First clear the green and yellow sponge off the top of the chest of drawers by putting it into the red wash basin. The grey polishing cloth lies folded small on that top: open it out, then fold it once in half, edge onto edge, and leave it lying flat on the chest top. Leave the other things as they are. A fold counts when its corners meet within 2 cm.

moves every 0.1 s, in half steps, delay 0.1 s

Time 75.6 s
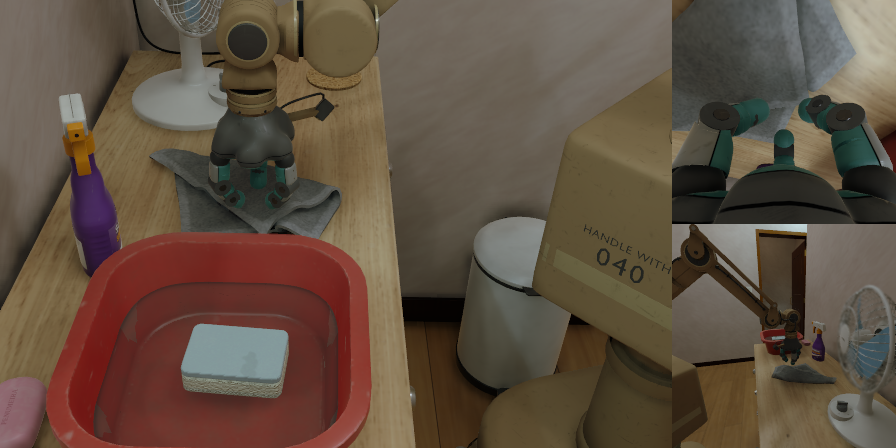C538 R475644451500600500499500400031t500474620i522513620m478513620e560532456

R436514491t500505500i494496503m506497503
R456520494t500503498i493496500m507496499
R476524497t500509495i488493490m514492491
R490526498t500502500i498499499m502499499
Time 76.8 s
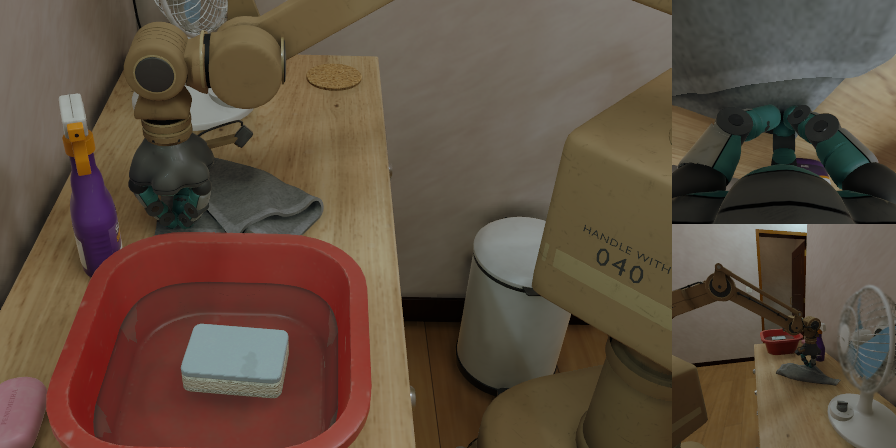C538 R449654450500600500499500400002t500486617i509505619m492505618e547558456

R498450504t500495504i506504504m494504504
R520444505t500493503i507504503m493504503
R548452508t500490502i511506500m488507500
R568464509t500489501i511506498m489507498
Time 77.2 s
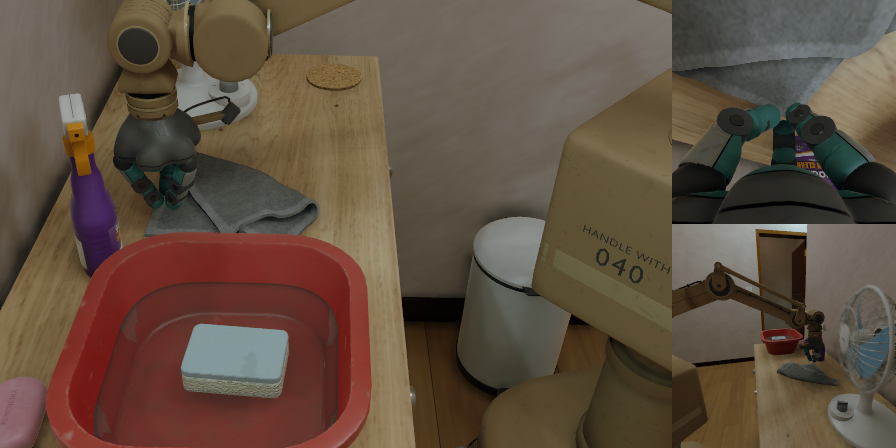C538 R448645451500600500499500400010t500483619i513508622m487507622e548554456

R564476509
R544484506
R522494503
R508498500
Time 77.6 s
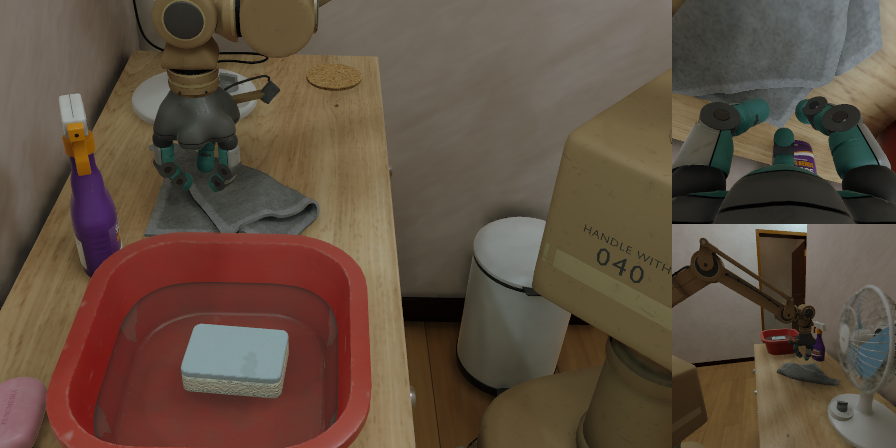C538 R460639453499600500499500400030t500473620i522512620m479512619e555539457

hold
hold
R514502493500494500500t500501500i499499500m501500500
R533504485500488500500
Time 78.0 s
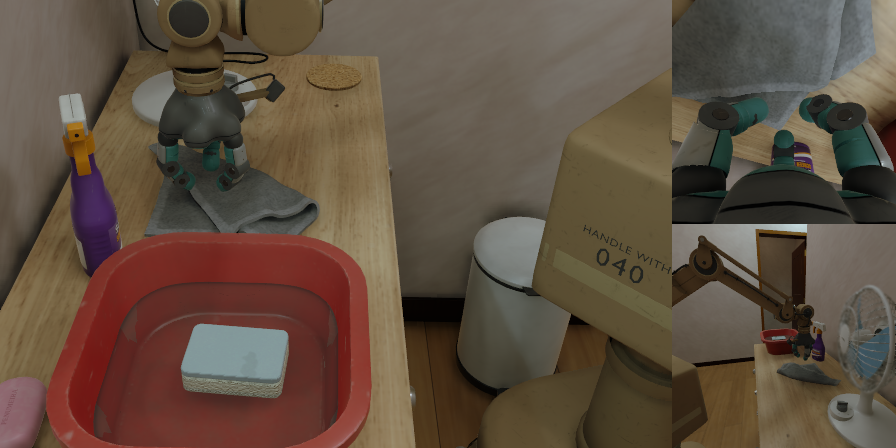C538 R461639453500600500499500400034t500472620i524514620m476514620e556538457

R553504474500480500500
R565506469500474500500
R572506465500474500500
R567506467500476498500
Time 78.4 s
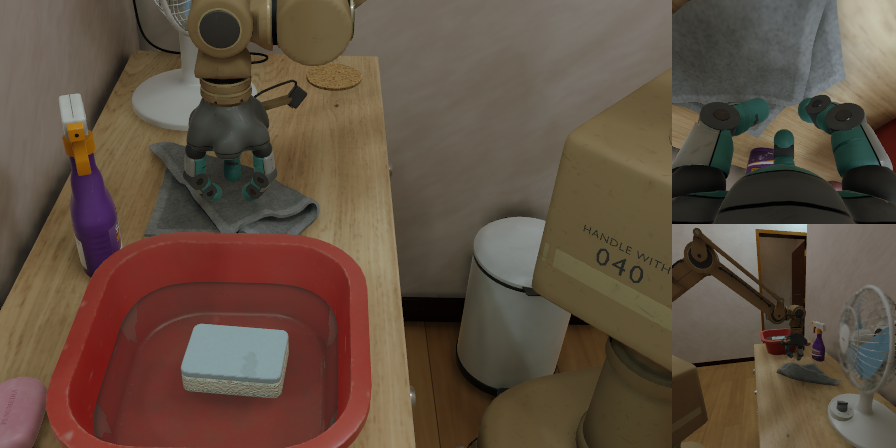C538 R471640448499600500513500401032t500473620i523513620m477513620e560532455

R553506474500480498500
R535504483500486500500
R516502493
R504500498500498498500
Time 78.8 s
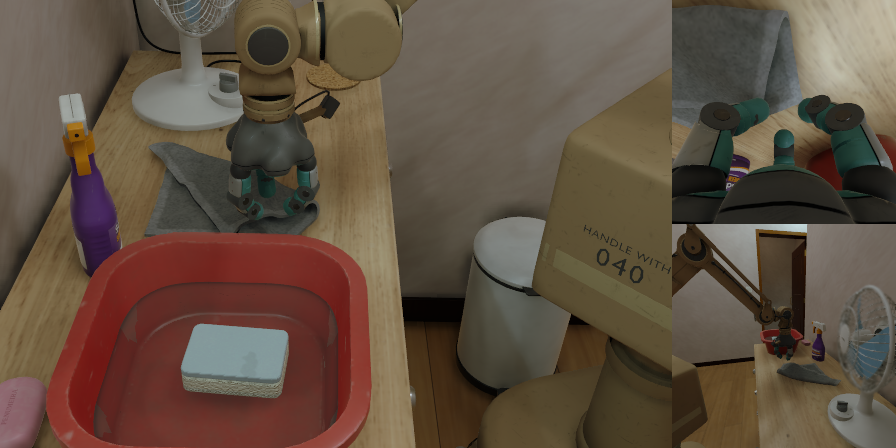C538 R483642443499600500527500404032t500473620i523513620m477513620e565526452

hold
hold
R500514500500508500500
R500528498500518500500
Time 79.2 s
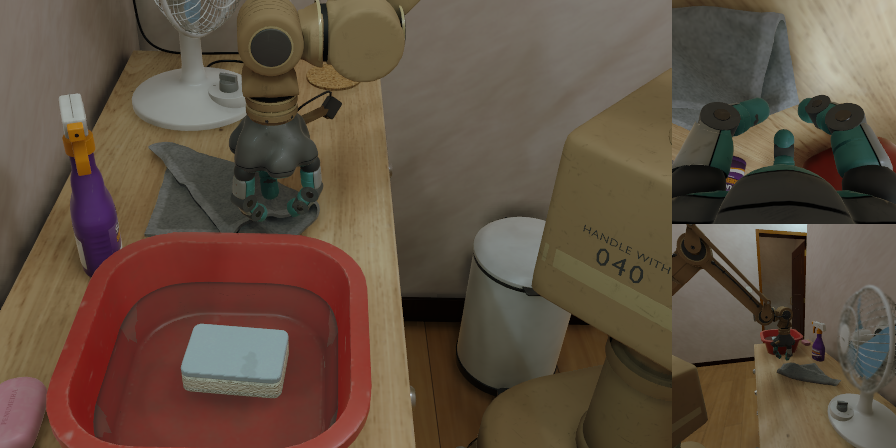C538 R483642442500600500528500404032t500473620i523513620m477513620e565526452

R500538498500522500500
R502540498500520500500
R502534500500514500500
R500524500
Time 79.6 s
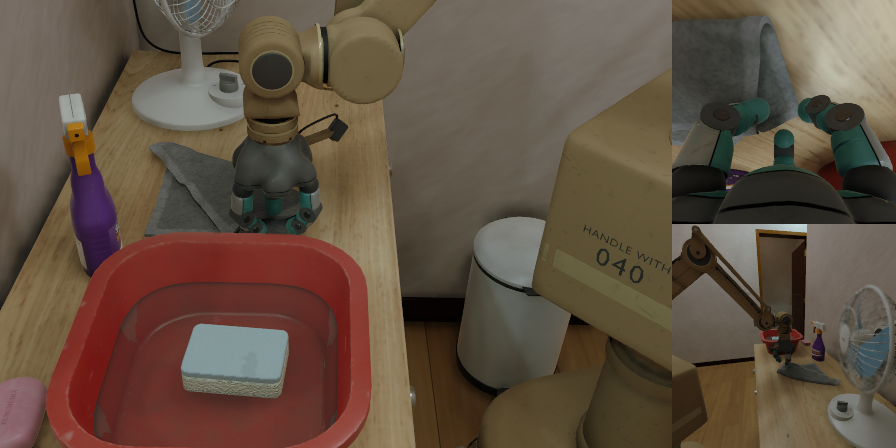C538 R483649442500600500514500401032t500473620i523513620m477513620e562530452

R500520500500502500500
R500518500
R500510500
hold
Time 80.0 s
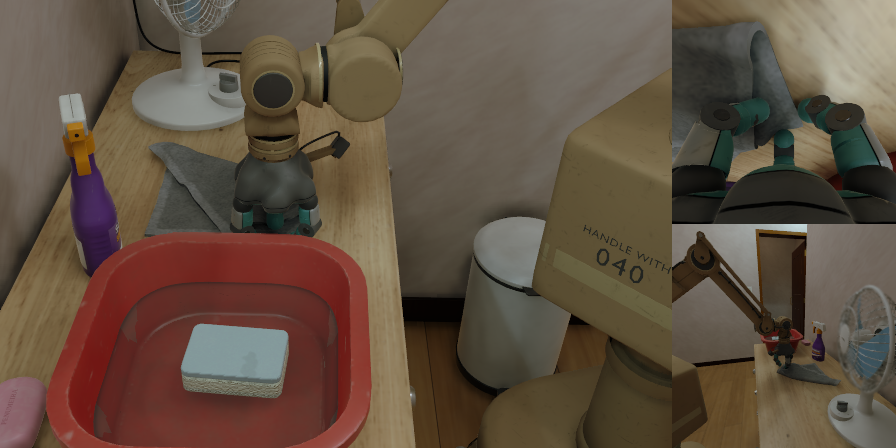C538 R483654442500600500511500401032t500473620i523513620m477513619e559534451

Ri499499499
Rt500505498i493496496m506496497
Rt500510495i487492491m512493492
Rt500512493i484491489m515491489
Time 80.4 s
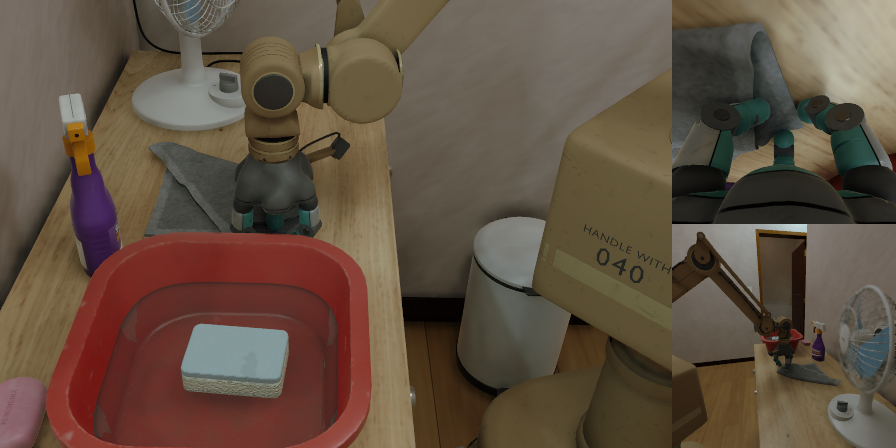C538 R483654442500600500511500401029t500474619i521512619m478513619e559534451

Rt500515490i482490484m518490484
Rt500513490i485491485m515491485
Rt500511491i486492485m515492485
Ri485492485
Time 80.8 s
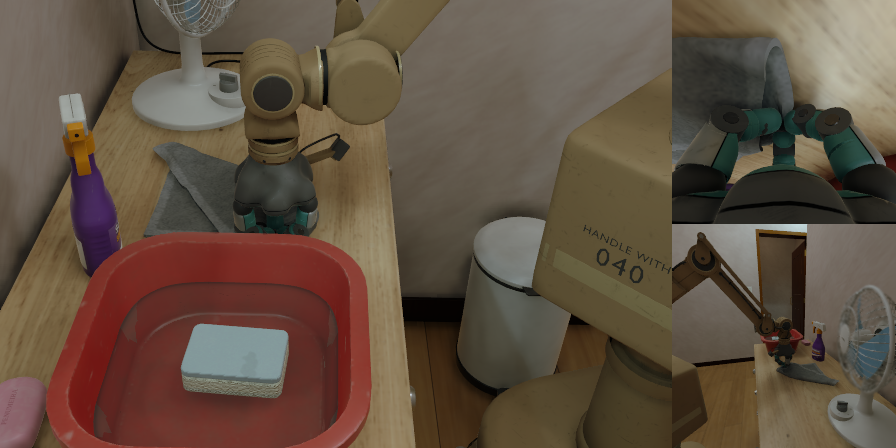C538 R483655442500600500511500401005t500486613i510506612m489506612e559534451

Rt500510492
Rm515491484
Ri485491483
Rt500510492
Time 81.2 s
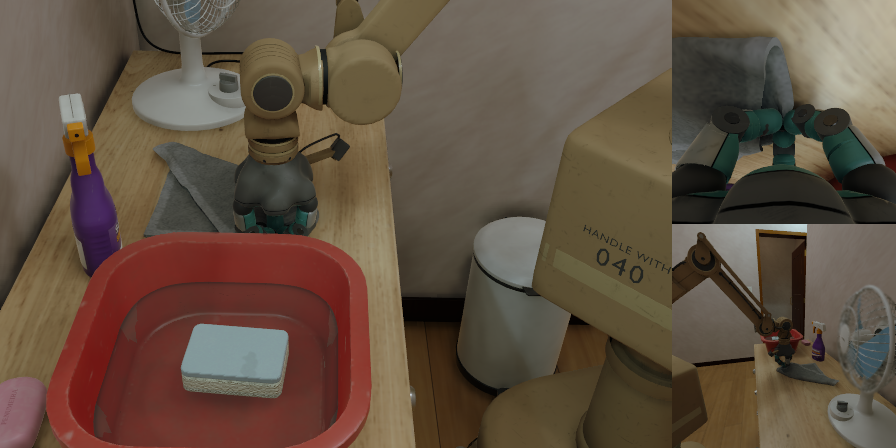C538 R483655442500600500511500401004t500486613i510506612m489506612e559534451

hold
hold
Rt500511491m516491483
hold
